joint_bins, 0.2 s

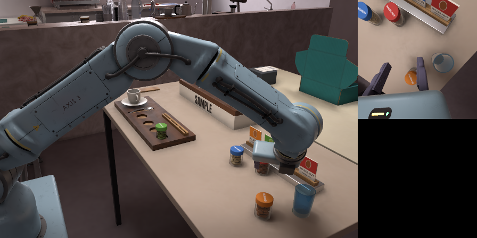R joints 21 49 -6 76 28 63 66, 694 -179 112, 36 38 -85, 72 -70 -1, 59. Torso joints 526. Base. Camera 178 -633 542, 40 81 -42, 89 -45 0

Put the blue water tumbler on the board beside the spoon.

136 136 122 112 132 125 148 209 128 128 128 128
